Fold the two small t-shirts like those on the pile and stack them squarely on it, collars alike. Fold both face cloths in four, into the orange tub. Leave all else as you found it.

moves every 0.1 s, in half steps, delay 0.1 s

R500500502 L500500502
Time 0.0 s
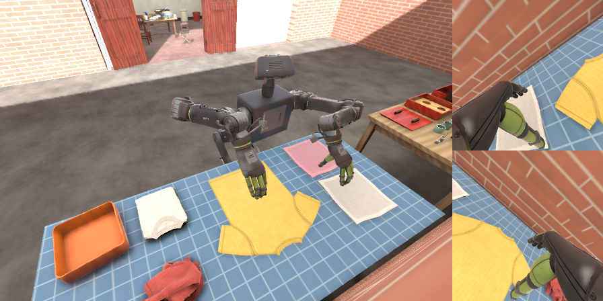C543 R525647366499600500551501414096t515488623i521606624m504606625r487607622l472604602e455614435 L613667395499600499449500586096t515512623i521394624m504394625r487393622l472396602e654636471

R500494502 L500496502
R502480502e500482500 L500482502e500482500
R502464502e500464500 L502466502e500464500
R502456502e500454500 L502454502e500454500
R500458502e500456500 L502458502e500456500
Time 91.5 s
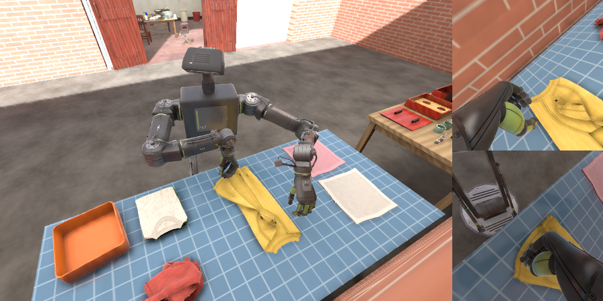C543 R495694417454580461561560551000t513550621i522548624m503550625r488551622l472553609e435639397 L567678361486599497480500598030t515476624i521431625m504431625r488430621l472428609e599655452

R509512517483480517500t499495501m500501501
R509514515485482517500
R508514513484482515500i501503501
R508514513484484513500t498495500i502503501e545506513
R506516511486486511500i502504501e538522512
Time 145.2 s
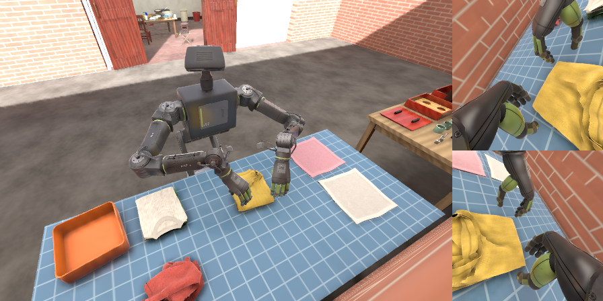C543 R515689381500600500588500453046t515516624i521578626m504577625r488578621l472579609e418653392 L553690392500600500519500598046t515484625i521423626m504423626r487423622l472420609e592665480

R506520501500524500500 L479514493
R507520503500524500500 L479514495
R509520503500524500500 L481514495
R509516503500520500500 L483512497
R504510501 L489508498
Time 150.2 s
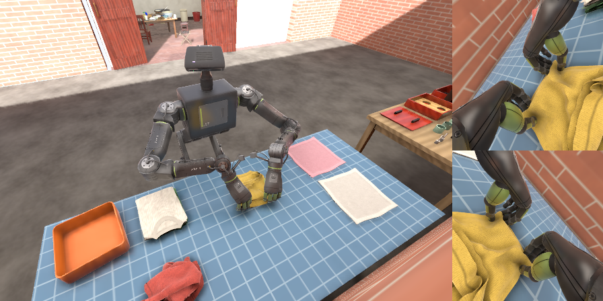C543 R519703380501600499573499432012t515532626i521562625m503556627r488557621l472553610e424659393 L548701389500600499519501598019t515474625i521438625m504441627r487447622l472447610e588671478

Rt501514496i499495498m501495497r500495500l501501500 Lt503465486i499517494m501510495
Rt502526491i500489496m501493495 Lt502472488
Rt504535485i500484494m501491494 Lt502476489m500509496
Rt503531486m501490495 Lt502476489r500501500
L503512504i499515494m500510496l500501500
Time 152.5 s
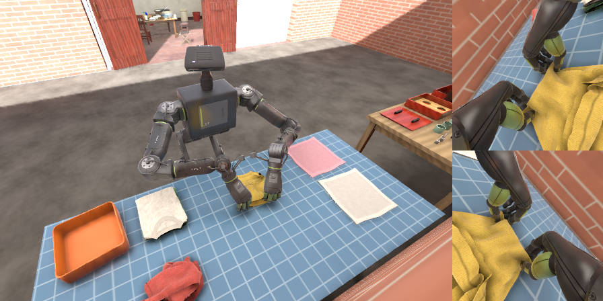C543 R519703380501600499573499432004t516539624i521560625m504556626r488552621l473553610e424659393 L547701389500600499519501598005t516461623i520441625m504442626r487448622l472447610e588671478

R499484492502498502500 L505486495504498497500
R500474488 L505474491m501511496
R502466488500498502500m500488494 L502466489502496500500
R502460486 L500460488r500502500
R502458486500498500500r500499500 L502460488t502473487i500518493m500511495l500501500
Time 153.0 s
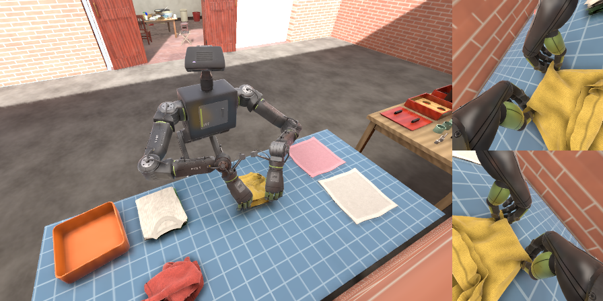C543 R519697377499600500574501433003t516540624i521560625m503556626r488552621l473553610e425655392 L548695387500600501517499599004t516461623i520441625m504444626r487448621l472447610e587667474

R501458484 L502458486500496498500
R501456484500498500500t503528486 L502456486
R501454482500496500500i500484494 L501454484500496500500
R503454481 L503454483t502472487m501511495
R503452481500498500500i499484494e512470498 L501452484500498500500
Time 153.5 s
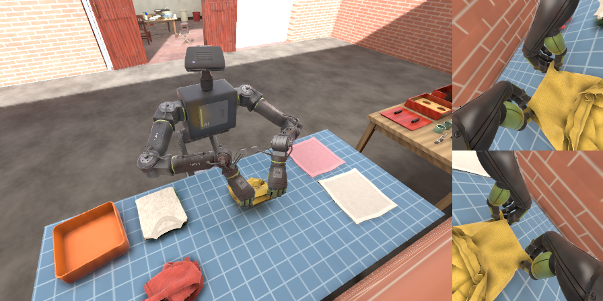C543 R520685372499600501576501435003t516540624i521560625m502556626r488551621l473553610e427649391 L549683382500600501514499599004t517462623i523442625m503444626r487449622l472448610e585660468

R503452481500496500500l500499500e510468496 L503452483500496498500l500501500
R503452479 L501452482r501501500e488470478
R501454480500496500500 L501454482500496500500e488466480
R504444477 L503444479e487464482
R502454477498498498500 L503454481498496500500e484468478
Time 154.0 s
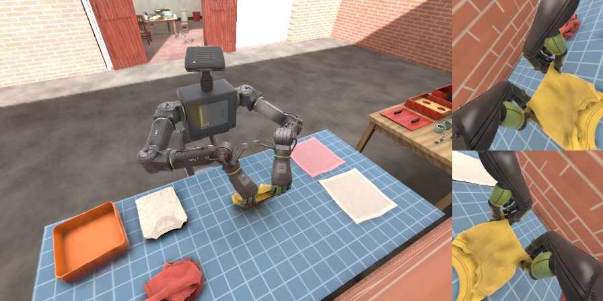C543 R521671366500600500578501438003t516540623i521560625m502556626r488551621l473552610e429641391 L549669377501600501511499599004t517462623i523442625m504444626r488449622l472448610e582651462

R502452477498498498500 L503452479
R502454477498496498500 L503454479498498498500
R502454477 L503454479496496499500
R502454477497498496500 L505454479496496501500
R503456479497498496500 L505456481496498501500
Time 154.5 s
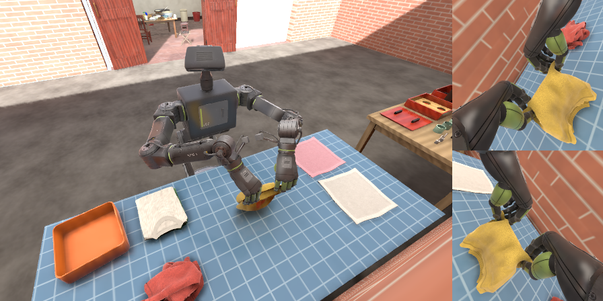C543 R522658359501600499580499440003t516540623i520560625m502556626r488551621l473552610e433635391 L550656371500600499508501600004t517462623i523442625m504444626r488449622l472448610e577643457

R503460479497498496500 L503460481496498499500
R503460479497498496500 L501462482496496499500
R501462480497498496500 L503462483496496501500
R501466482498498498500 L503464483496498501500
R501468484498498498500 L503466483494498501500
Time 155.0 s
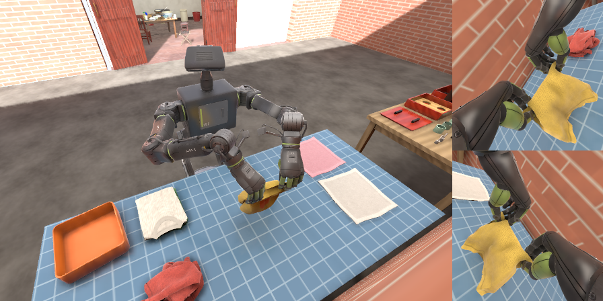C543 R523647353504600497581495442003t516540623i520560625m502556626r488551621l473552610e437630392 L551645365500600496506504600004t517462623i523442625m504444626r488449622l472448610e572635454

R501470484497498496500 L502470486
R502472486 L502474488496498499500
R501484492498500498500 L501484494
L502494500
R498500502
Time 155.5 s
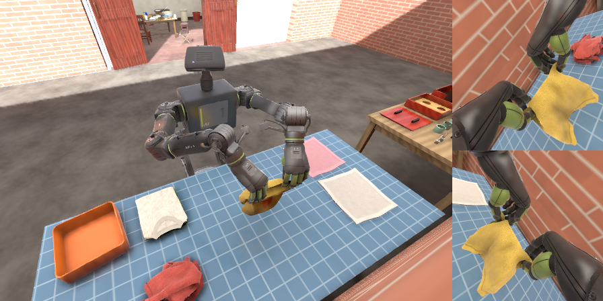C543 R524641349506600495582492443003t516540623i520560625m502556626r488551621l473552610e439628393 L552639361500600493505507600004t517461623i523442625m504444626r488449622l472448610e569631452

R498500502
hold
hold
hold
hold
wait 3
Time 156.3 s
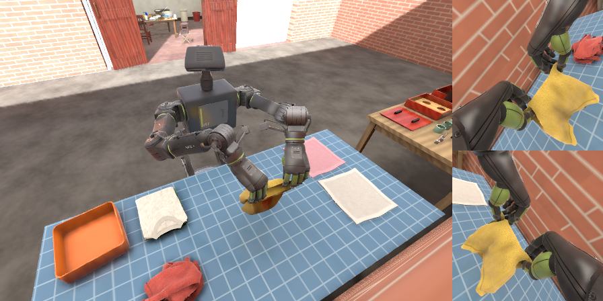C543 R524641349506600495582492443003t516540623i520560625m502556626r488551621l473552610e439628393 L552639361500600493505507600004t517461623i523442625m504444626r488449622l472448610e569631452

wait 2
B499496500
B497488501
B494478502
B492468502
B490460503
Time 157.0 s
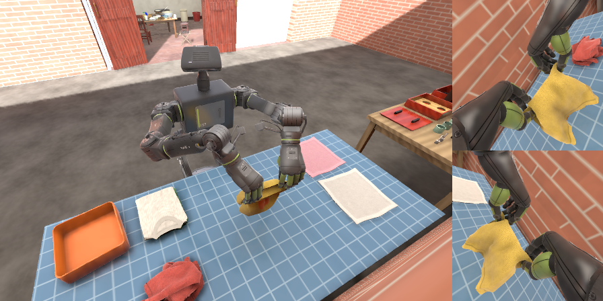C543 R517641348506600495582492443003t516540623i520560625m502556626r488551621l473552610e431628391 L544639360500600492504508600004t517461623i523442625m504444626r488449622l472448610e561631451

B488453504
B486447504
B485443504
B484439504
B483437505
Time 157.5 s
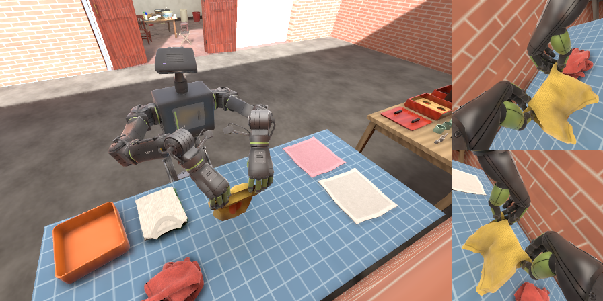C543 R489641342506600495583492444003t516540623i520560625m502556626r488551621l473552610e403628384 L516639355500600493503507600004t517461623i523442625m504444626r488449622l472448610e532631446

B483435505
B484436505
B484438504
B485442504
B486447504
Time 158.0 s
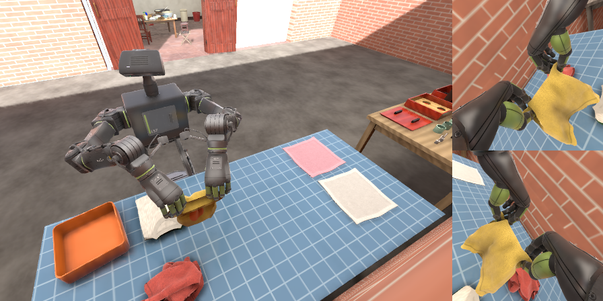C543 R457641335507600496584492446003t516540623i520560625m502556626r488551621l473552610e370628376 L484639348501600493501507600004t517461623i523442625m504444626r488449622l472448610e498631440

B488452504
B490460503
B492467502
B494476502
B496486501
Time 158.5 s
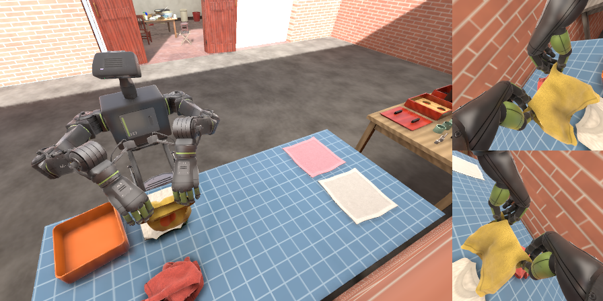C543 R438641330507600496584492447003t516540623i520560625m502556626r488551621l473552610e351628370 L465639344501600493500507600004t517461623i523442625m504444626r488449622l472448610e478631436

hold
hold
hold
hold
hold
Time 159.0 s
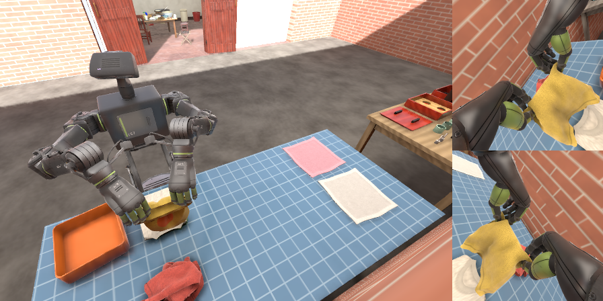C543 R437641330506600496584492447003t516540623i520560625m502556626r488551621l473552610e350628370 L464639344501600493500507600004t517461623i523442625m504444626r488449622l472448610e477631436

hold
hold
hold
hold
R496500503497500494500 L498500502494500501500
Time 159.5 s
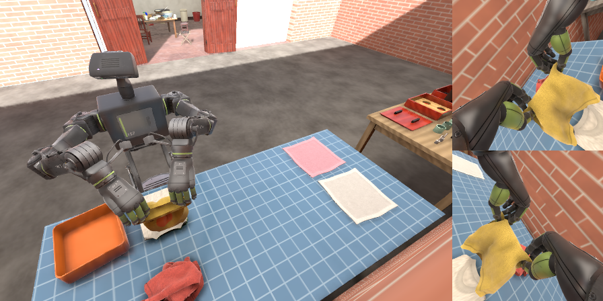C543 R437641330506600496584492447003t516540623i520560625m502556626r488551621l473552610e350628370 L464639344501600493500507600004t517461623i523442625m504444626r488449622l472448610e477631436

R496498503494500491500 L497498505488500500500
R494498501492500489500 L497496505486500500500
R494496503492500487500 L497496505484500501500
R492496503491500485500 L497498505484500501500
R492496503489500486500 L497496505482500501500m501512495
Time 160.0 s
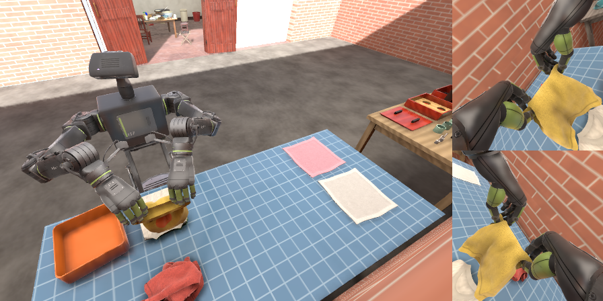C543 R436640330517598489583479448002t517541623i520560625m502556626r488551621l473552610e343632368 L463638344500598480500520598004t517461623i523441626m504444626r488449622l472448610e482637439

R492496503489500484500 L497496505480500499500
R492496503489500484500 L495496505480502499500r500502499
R492496501489500484500 L495496505480502501500t502472487i497518493
R492496501489500484500 L497496505480500501500
R492498503489500484500 L497496505480500501500
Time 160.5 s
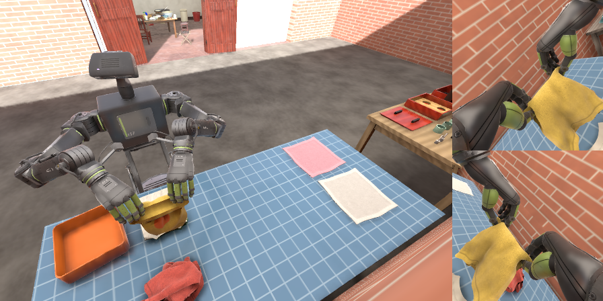C543 R435638330532592479578462451002t517541623i520561625m502556626r488551621l473552610e334638367 L462637344500592462501538592003t517461623i523441626m504444627r488450622l472448610e487644444

R492496503489500482500 L495496505480500501500i496519492l500501500
R492496501489500484500t502527487 L495498505480500501500t502472487
R492498501491500485500 L497498505482500499500i498520492
R494498503491500485500 L497496505482500501500m501512494
R494498503491500485500 L497498505484500501500
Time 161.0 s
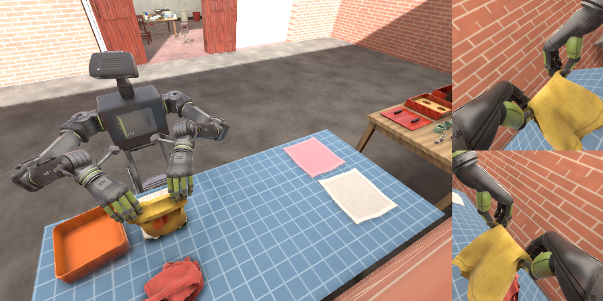C543 R434637330546584471571446455002t517542623i520561626m502556627r488551621l473552610e327644368 L461635344500584446500554584003t517460623i521441626m504444627r488450622l472449610e491650448

R494498503492500487500 L497498505486500500500r500502500
R494500501492500489500 L496498503488502500500m500513494
R496500501m502487494 L498500502492500499500
L500502502496500501500t501472486
L500500502
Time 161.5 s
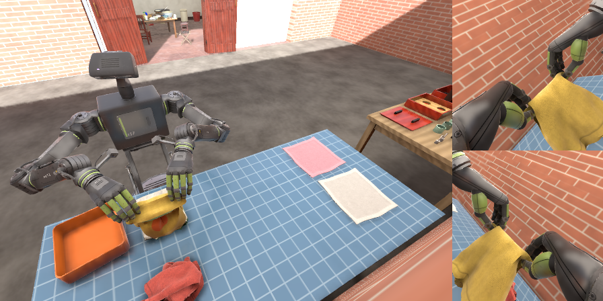C543 R433637330552579467567438458002t517542623i520561626m502556627r488551621l473552610e324647368 L461635344500579438500562579003t518460624i522441626m503445627r487451622l472449610e492654450

Ri500482493 Ll500501500
hold
hold
Rr500499500
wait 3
R498510502500500498500 L499510504498500500500
R499520504497500496500 L499518504496500499500
R498524502497502494500e488516504 L499524504496500499500
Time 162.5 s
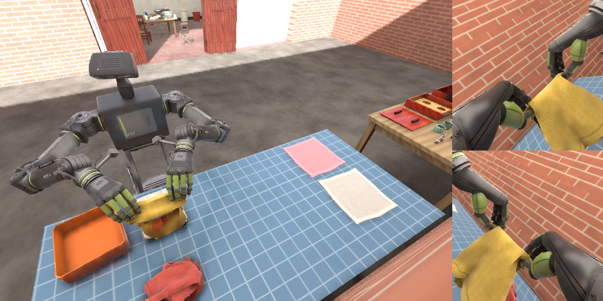C543 R433638330553578467566438458002t517542623i522561626m502556627r488550621l473552610e323649368 L461636344499578437500563578002t518460624i522441626m502445627r487451622l473450610e492656450

R498524502497502494500e488516504 L498524502494500501500
R498526502497500494500e488520504 L499526504494500501500
R498530502497500496500 L499528504496500499500
R498526502497500496500 L499524504494500499500
R498526502497500496500 L499526504
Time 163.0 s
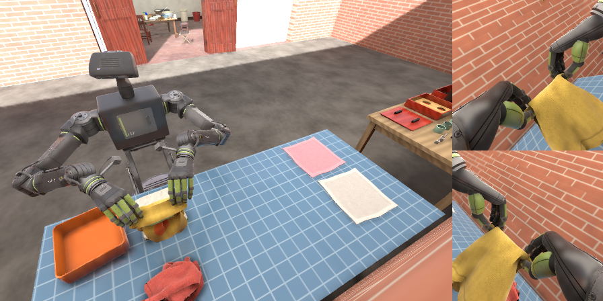C543 R433645330556575465563434460002t517542623i522561626m502556627r488550621l473552610e321654369 L461643344500575434501566575002t518460623i522441626m502445627r487451622l473450610e492662453

R498528502497500494500 L499528504496500501500
R499528504 L497528505496500501500
R499526504497500496500 L497526505494500501500e502520514
R497526505497500496500 L497526507
R497528505497500496500 L497528507496500499500
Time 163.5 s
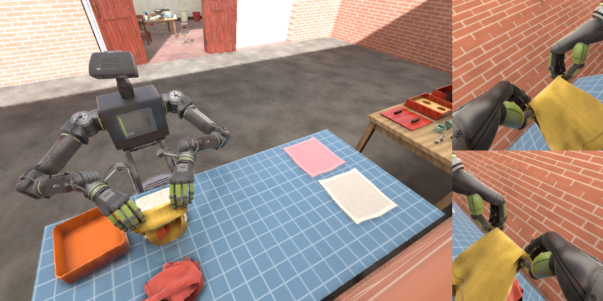C543 R433652330559572463561431461002t517542623i522561626m502556627r488550621l473552610e319660371 L461650345500572431500569572002t518460623i522441626m502445627r487451622l473450610e492668456

R499526504 L497528507
R499526504 L497526507
R497526507 L497524509
R494526511 L494526511
R492526515 L490526516
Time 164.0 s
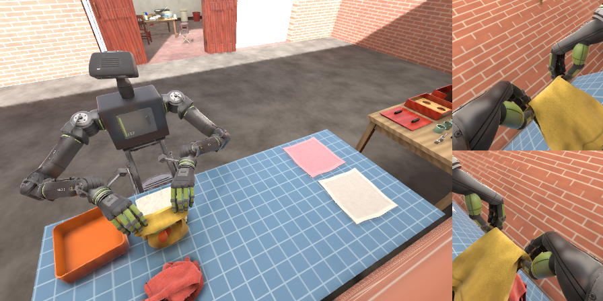C543 R432659331559571463560430462002t517542623i522561626m502556627r488550621l473552610e317665373 L460657346500571430501570571002t518460623i522441626m502445627r487451622l473450610e492674459

R489522520 L489522522
R486518525 L488516526
R486512527 L487510529
R486504527 L484504527
R485500529 L484500527
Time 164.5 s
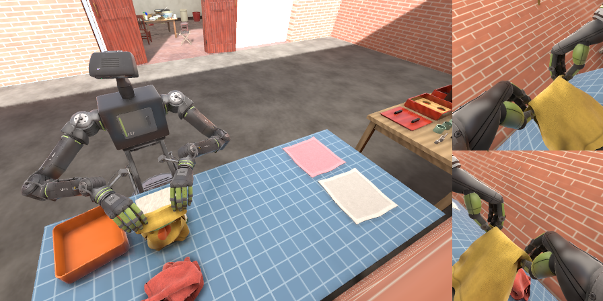C543 R429664337560571463560430462002t517542623i522561626m502556627r488550621l473552610e313669375 L457662352500571430501570571002t518460623i522441626m502445627r487451622l473450610e492678463

R485500531 L485498529
R485500529e483500505 L485498531
R485498529e483498505 L487500531
R487500529e485502507 L486500527
R486502527e485502507 L486500527
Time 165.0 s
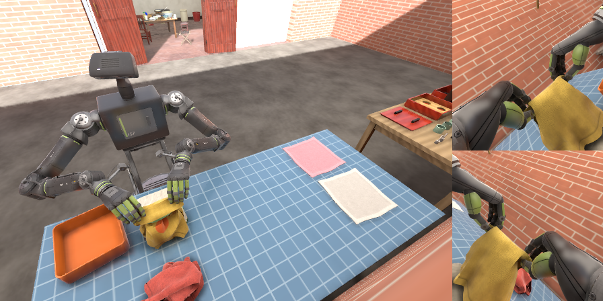C543 R425663345560571462560430462002t517542623i522561626m502556627r488550621l473552610e308670377 L453661359500571430501570571002t518460623i522441626m502445627r487451622l473450610e492680466

R486504525e483502507 L486504527
R488504524e489506508 L486506525
R488506524e487506508 L488504522
R488508524e487504508 L489506522
R489506522e487504506 L489508522
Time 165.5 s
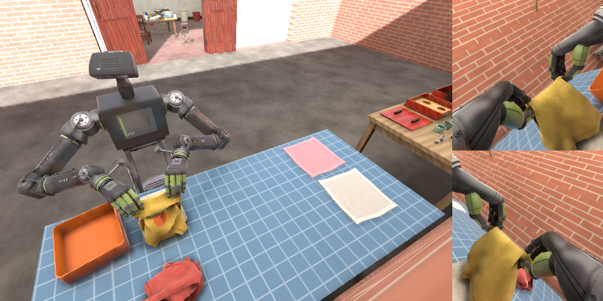C543 R421665351560571463560430462002t517542623i522561626m502556627r488550621l473552610e305671379 L449662366500571430501570571002t518460623i522441626m502445627r487451622l473450610e493682469

R489506520e487502506 L488508522
R489508520 L489508520
R491508520 L489506520
R491508518 L491508518
R492506515 L492508515
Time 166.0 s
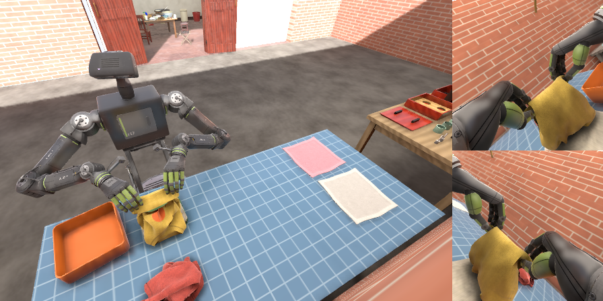C543 R419666356560571463560430462002t517542623i522561626m502556627r488550621l473552610e302672381 L446664371500571430501570571002t518460623i522441626m502445627r487451622l473450610e492685472

R496506511498500500500 L496504511
R499504504
hold
hold
hold
L500502500498500502500
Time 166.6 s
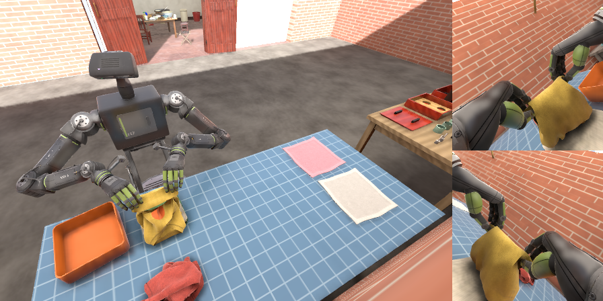C543 R418667358559571462560429462002t517542623i522561626m502556627r488550621l473552610e301672381 L446665372500571430501570571002t518460623i522441626m502445627r487451622l473450610e492685472

R497502505 L497504505
R494506511 L494506511
R490510516 L490510516e502502510
R491514518 L491512520
R491516520 L489514520
